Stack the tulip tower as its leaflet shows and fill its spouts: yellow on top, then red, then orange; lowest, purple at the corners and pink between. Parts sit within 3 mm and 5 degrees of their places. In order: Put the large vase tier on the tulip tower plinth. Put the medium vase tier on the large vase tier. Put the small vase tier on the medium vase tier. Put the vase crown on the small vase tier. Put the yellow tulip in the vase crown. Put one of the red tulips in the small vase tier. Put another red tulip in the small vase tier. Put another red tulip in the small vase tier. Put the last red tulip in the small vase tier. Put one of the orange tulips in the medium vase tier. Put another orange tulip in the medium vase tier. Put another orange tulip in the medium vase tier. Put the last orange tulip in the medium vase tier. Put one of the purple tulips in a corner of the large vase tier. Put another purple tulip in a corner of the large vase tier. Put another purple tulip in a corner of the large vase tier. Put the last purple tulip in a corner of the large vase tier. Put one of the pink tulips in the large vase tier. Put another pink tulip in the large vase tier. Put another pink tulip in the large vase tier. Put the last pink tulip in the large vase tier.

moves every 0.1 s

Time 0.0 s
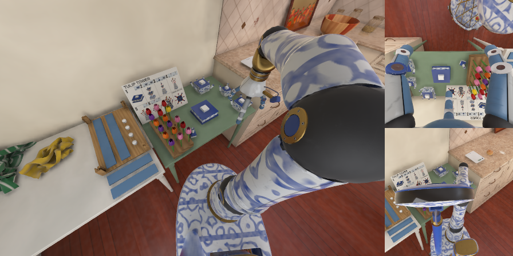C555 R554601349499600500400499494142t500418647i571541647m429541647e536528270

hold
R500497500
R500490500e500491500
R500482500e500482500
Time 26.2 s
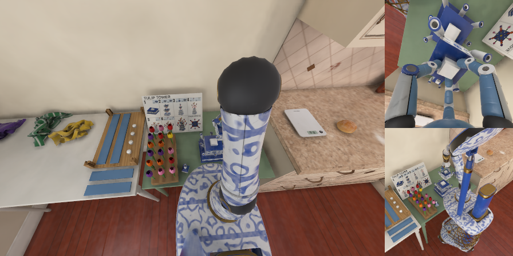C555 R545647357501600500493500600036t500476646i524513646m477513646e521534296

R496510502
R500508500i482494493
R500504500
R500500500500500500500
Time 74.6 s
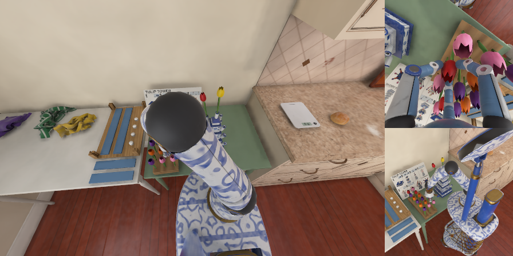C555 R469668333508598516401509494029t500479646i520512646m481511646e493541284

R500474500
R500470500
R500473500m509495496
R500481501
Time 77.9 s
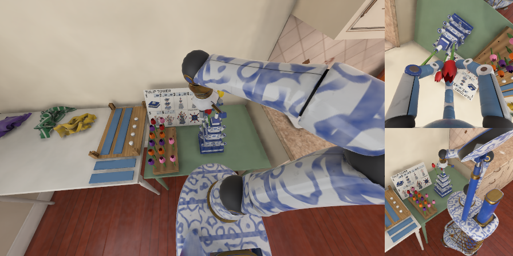C555 R515599345522592532403524497028t500479646i521512646m481511646e557531266

R501510505497501501500
R501510505
R500508504
R500508504
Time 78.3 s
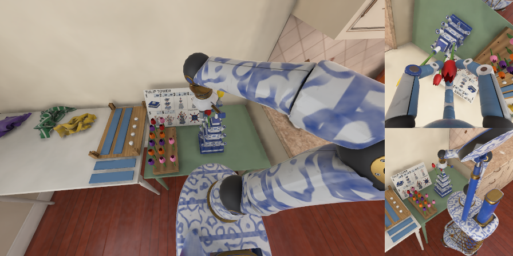C555 R515603347521593530403523497028t500479646i521512646m481511646e554531267

R500509504m507495497
R500512502501499500500
R501515499502500499500
R500519498503500498500
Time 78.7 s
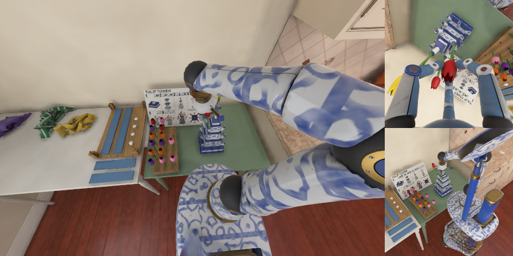C555 R515609348522593531403524497028t500479646i520512646m481511646e552530267

R500521499503500498500
R500517500502500498500
R501512500
R500506500
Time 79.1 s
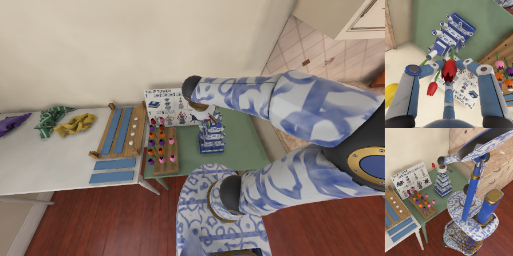C555 R516616348525591534404527498028t500479646i520512646m481511646e549529268

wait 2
Rt500507497i492494497m506497498
Rt500502499i497498499m502499499
R501500500t500499500i501500500m499500500
R500499500t500499500i501501500m499501500
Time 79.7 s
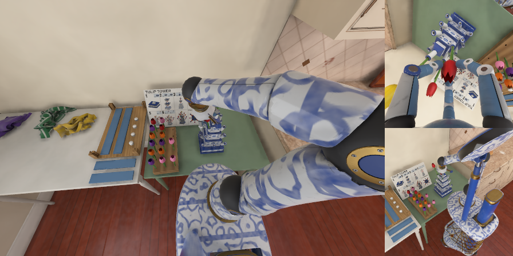C555 R516616348525591534404527498031t500477646i521513646m480511646e549529268

R500499500t500498500i502501500m498501500
R500497499t500498500i502501500m498501500
R498489497t500493500i505503500m495503500
R495480494t500491500i507504500m493504500
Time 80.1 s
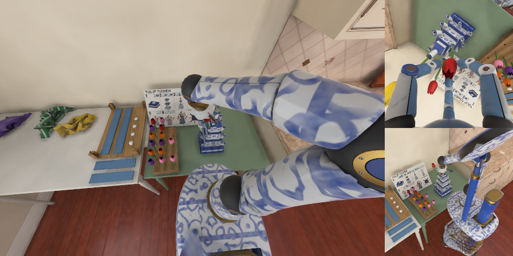C555 R515613347525591534404527498040t500472646i525515646m476514646e550530267

R490475493i505503500
R483475493499500501500t500496500m496502501
R469486498496500503500m498501501
R456499503494500504500
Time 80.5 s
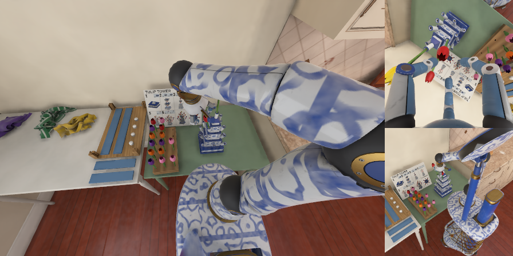C555 R504605345522593530403524497050t500467646i529517646m471516647e548529268

R452514508495500504500
R455526512497500504500
R461534514498500503500
R464538516498499502500
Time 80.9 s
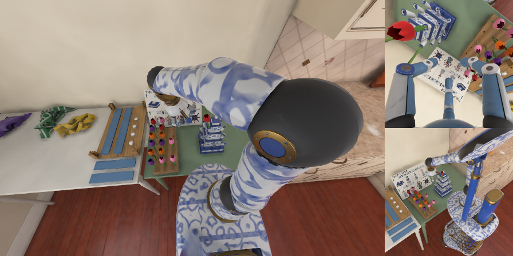C555 R486617350519595526402520496051t500467646i529517646m471516647e527529274

R465539518498499503500
R465538519498500504500e448515516
R464536520498500504500
R463535521498500504500
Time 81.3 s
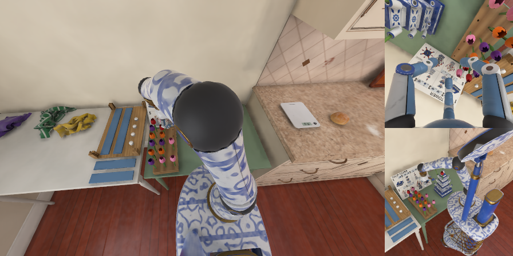C555 R470633358515596522402517495051t500467646i529517646m471516647e504535282

R464535522497500504500
R464534522497499504500
R464534521497499505500
R467534520498500505500
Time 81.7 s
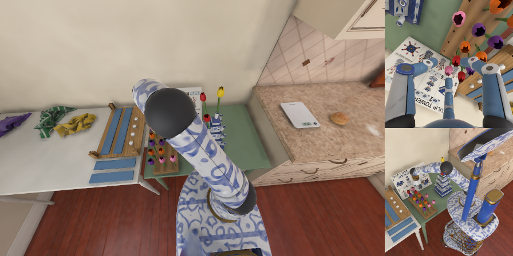C555 R454648367511598517401512494051t500467646i529517646m471516647e488546294

R476529516498500504500
R485521511
R494511506
hold
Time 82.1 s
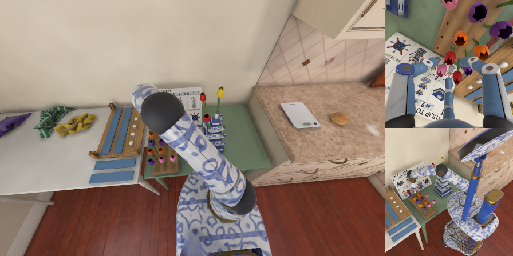C555 R448655371508598515401509494051t500467646i529517646m471516647e482554301

R500500500
hold
R500502500t500502500i498499500m503499500
R500511502i498498500m504498499
